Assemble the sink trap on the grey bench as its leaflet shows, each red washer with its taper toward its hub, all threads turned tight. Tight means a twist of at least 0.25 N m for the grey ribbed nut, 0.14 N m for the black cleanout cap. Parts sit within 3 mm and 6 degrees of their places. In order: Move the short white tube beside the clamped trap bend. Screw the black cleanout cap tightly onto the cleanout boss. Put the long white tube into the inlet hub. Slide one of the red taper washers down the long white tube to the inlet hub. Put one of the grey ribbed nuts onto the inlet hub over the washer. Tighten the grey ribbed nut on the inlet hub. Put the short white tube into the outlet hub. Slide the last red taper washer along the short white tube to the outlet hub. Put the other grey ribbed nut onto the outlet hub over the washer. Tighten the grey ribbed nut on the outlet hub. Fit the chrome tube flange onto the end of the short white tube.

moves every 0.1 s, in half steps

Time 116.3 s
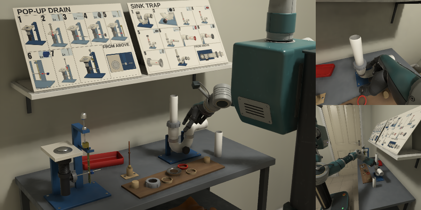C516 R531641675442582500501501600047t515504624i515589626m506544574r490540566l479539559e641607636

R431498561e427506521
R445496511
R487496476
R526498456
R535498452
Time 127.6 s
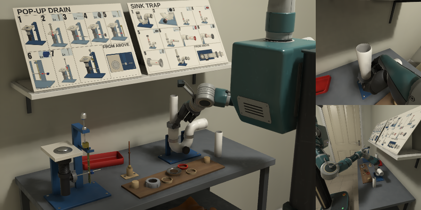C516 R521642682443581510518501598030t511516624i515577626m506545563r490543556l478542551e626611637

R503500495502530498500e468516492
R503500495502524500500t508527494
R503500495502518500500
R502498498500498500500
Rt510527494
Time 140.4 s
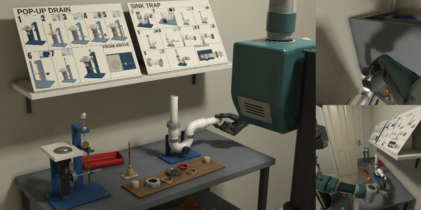C516 R568650714402481501482594528015t515526624i516567625m506545563r490543556l478542551e649605633

R480498484
R485498487
R487498488
R492496491
hold
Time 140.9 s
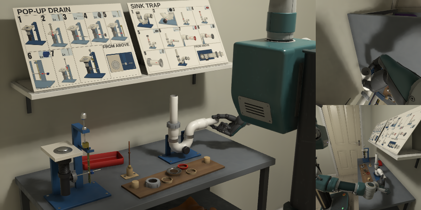C516 R564650712402481501482594528016t515526624i516567625m506545563r490543556l478542551e650606632

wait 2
Rt501508498i501492498
Rt499500500i500499500
Rt500499500i500501500
R497498495t500498500i500501500
Rt500498500i500502500
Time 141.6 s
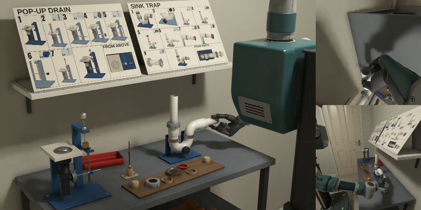C516 R563650711402481501482594528019t516523624i516569626m506545563r490543556l478542551e649606632

Rt500497500i500502500
Rt500494500i500507500m500499504r500499502l500499503
Rt500495500m500500506r500498506
Ri499504500m500500506r500499505l501498506
Rm500500506
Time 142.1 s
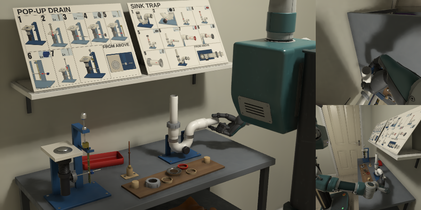C516 R563650711402481501482594528027t515518624i516576626m506545569r490541561l478540554e649606632

Rm500499505r500500502l500500503
Rr500500502l500500502
Rm500499502l500500502
Rr500500502
R508502488
R523510471e526496487
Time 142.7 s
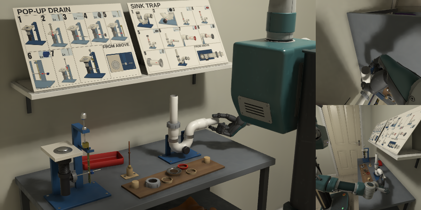C516 R564650710402481501482594528027t515518624i515576626m506543574r490541564l478539559e650606632

R529516449507498495500t500497500i500503500r500499501l500500501
R517518429518494486500
R488516421530490476500r500499501
R460512420542484463500
R450506434542484463500
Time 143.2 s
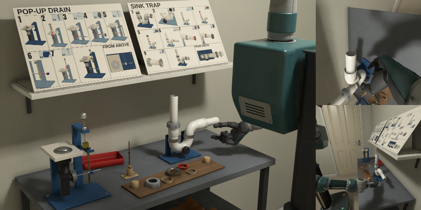C516 R564655694400498492494589545031t515515624i515579626m506543574r490540566l478539560e662600628

R465502456530488476500
R480502471518494486500
R486500478514496489500
R484498479512496489500
R482500479512494487500
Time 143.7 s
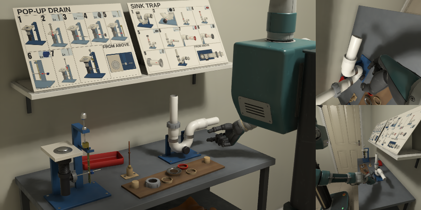C516 R558657686402516487505579561031t515515624i515579626m506543574r490540566l478539560e662592633

R483500477512494487500
R483500477512494489500
R482500473514494489500
R475500466518494486500
R473500465521494482500
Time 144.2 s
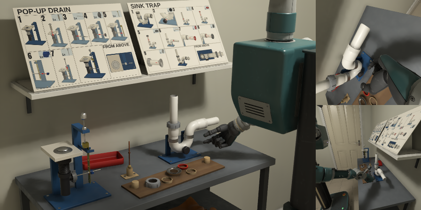C516 R553658680406529484510570571031t515515624i515579626m506543574r490540566l478539560e661589636

R473500465523494481500
R473500467523492481500
R467504456530490476500
R453506440540486466500
R440506426549482458500
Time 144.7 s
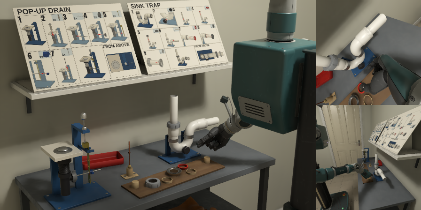C516 R544660669417554487516545588031t515515624i515579626m506543574r490540566l478539560e658602630

R435506421554480455500
R438506425553482457500
R446506431546484462500
R457506445535488471500e441538491
R470506461524492479500
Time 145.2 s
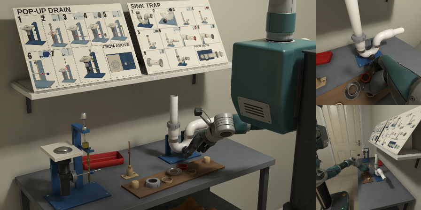C516 R532663654439579502511507599031t515515624i515579626m506543574r490540566l478539560e642617625

R484502479514496489500
hold
hold
R500500498500498500500
hold
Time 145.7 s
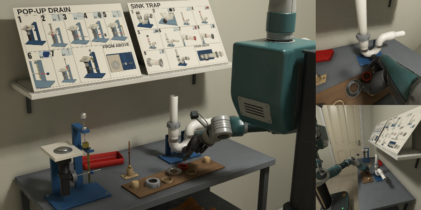C516 R530664652443582506509500600031t515515624i515579626m506543574r490540566l478539560e638619625

hold
hold
hold
R502498498
hold
R502500498
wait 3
R498516509500504500500t500502500i500499500
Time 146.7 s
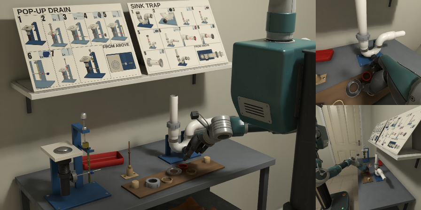C516 R531664652443582505509500600031t515515624i515579626m506543574r490540566l478539560e639619625

R496532519500506500500
R494546522500508500500t500501500
R494548520500508500500i500499500
R496544513
R499534506e491506498
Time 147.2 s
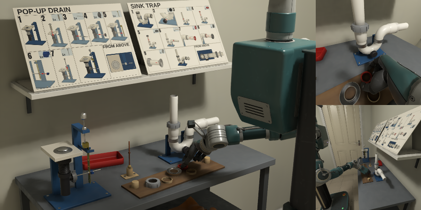C516 R529675658443582508514500599029t515516624i515577626m506543574r490540566l478539560e635622622

R502518500
R502506498
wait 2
R500500498
R500502498
R500504498
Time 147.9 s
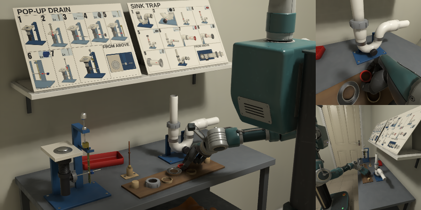C516 R530677658443582508515500599029t515516624i515577626m506543574r490540566l478539560e635622622

R500504498
R499506496
R499508496
R500500498500500500500
hold
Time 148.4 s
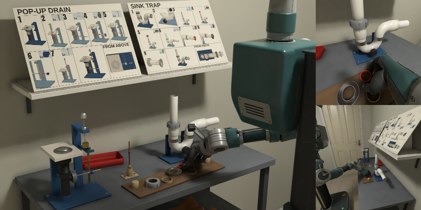C516 R530677658443582509515500599029t515516624i515577626m506543574r490540566l478539560e635623622

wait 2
R499500496
hold
Ri500501499
hold
Rt500501500i500499500
Rt500505500i500496500
hold
Rt500505500i500496500
Rt500504500i500496500
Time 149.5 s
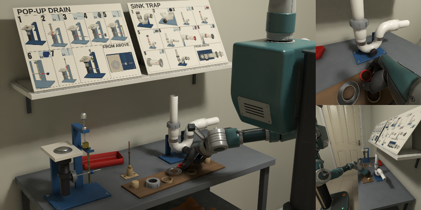C516 R530677658443582509515500599024t516521624i515575625m506543574r490540566l478539560e635623622

hold
Rt499501500i500499500
Rt499502500i500498500m500500498r500500499l501500498
Rt500503500i500496500m500500497r500500498
Rt500503499r500500497l500500497
Rt500503499m500500498
hold
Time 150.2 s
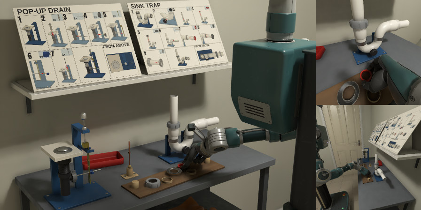C516 R530677658443582509515500599022t515522624i515574626m507543571r490540563l478539557e635623622

hold
R497502496e499504494
Re500518471
R499500496e500532449
R500500498e498538437
Re493538432
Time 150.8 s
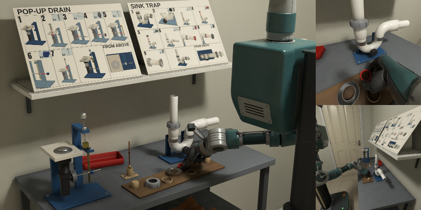C516 R530677658443582508514500599022t515522624i515575626m507543570r490540563l478539557e635628614

Re488536429
Re484534428
R502500500e479532427
R502500500502502500500e475528425
Re476522440
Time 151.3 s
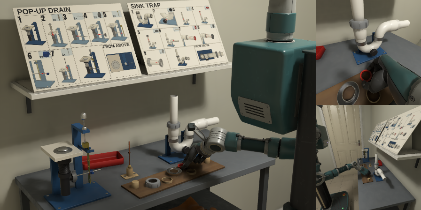C516 R529677658443582508514500599022t515522624i515574626m507543570r490540563l478539557e630636595

R502498500
R500496500
R500494502
R500488500500500500500
R500478498
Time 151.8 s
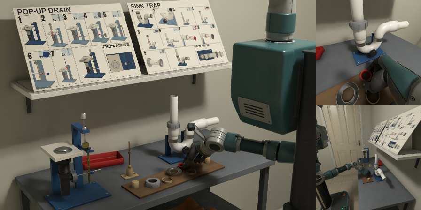C516 R530676658443582509515500599022t515522624i515574626m507543570r490540563l478539557e629637592

R506462499496500503500
R521444504491502508500
R549442513481506516500
R580458525465512529500
R601478537453514540500
